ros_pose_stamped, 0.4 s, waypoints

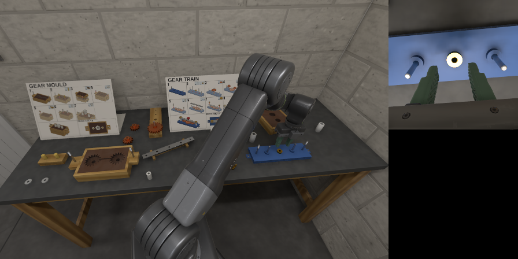R 338 -587 76, 0 0 -100, -18 -98 0, 40. Base. Camera -89 -26 705, 70 -20 -69, -27 -96 0
pose: {position: {x: 0.3380, y: -0.5875, z: 0.0759}, orientation: {x: 0.996, y: -0.090, z: -0.001, w: 0.002}}
gripper: {position: 0.0400}
base: {forward: 0.0000, left: 0.0000, turn_left: 0.000}

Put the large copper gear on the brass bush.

pose: {position: {x: 0.3765, y: -0.5257, z: 0.1359}, orientation: {x: 0.996, y: -0.090, z: 0.002, w: 0.000}}
gripper: {position: 0.0370}
